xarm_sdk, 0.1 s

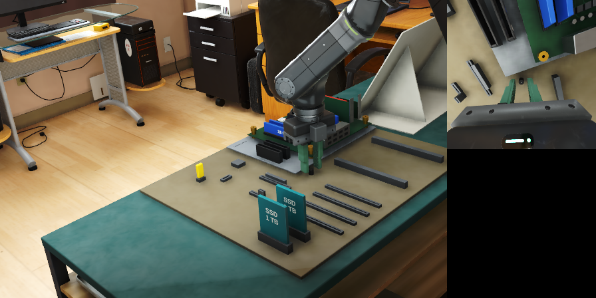R 560 40 32, 0 0 -100, -27 -96 0, 25. Base. Camera -230 970 670, 69 -58 -43, -68 -73 -10
arm.set_servo_cartesian([559.7, 40.3, 32.5, 179.8, -0.1, -15.9])
arm.set_gripper_position(194)
base.move(0.0, 0.0, 0.0)

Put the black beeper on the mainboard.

arm.set_servo_cartesian([560.0, 39.8, 26.8, 179.8, -0.1, -15.9])
